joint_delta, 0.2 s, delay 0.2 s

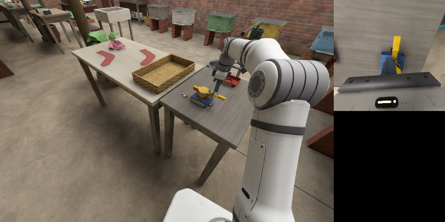R joints -22 33 71 0 76 -66, 636 231 110, 0 0 -100, -100 4 0, 0. Torso joints 303. Base. Camera -6 189 536, 61 34 -72, 49 -87 0

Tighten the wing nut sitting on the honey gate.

R489491494500513513518 B500500500
